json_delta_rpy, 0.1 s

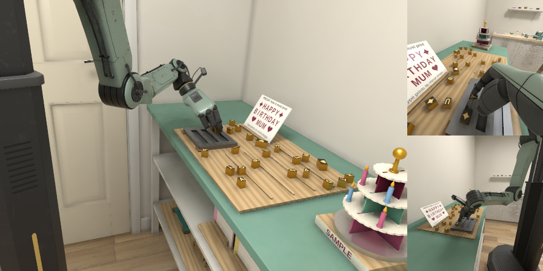R 571 22 54, 44 -23 -87, -40 -91 3, 3, tips 20 40 148, 22 71 150, 8 53 79, -13 51 70. Base. Camera -246 -674 452, 68 63 -38, 70 -71 6

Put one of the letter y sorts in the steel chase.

{"arm": {"position": {"x": 1.1, "y": 0.0, "z": -0.1}, "rotation": {"roll": 0.2, "pitch": -0.1, "yaw": -0.8}, "grip": 0.00}}
